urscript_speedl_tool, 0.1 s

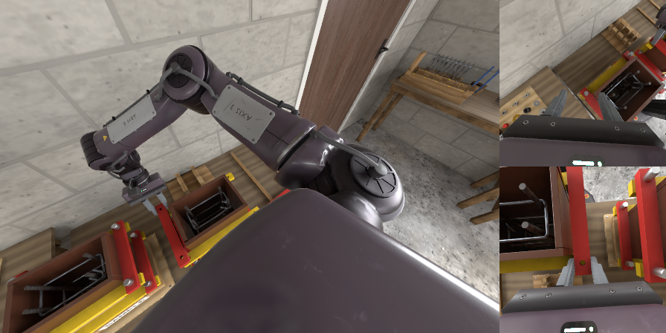R -310 557 234, 21 93 -29, -81 0 -58, 30. L -672 394 6, 8 87 49, 99 0 -17, 60. Base. Camera 809, 0 80 60, 100 0 0

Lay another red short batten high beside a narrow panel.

speedl(in_tool([-0.003, -0.018, 0.020, 0.00, 0.00, 0.00]), a=5) # right
rq_move(255) # right
speedl(in_tool([0.000, 0.000, 0.000, 0.00, 0.00, 0.00]), a=5) # left
rq_move(115) # left
set_base([0.000, 0.000, 0.00])
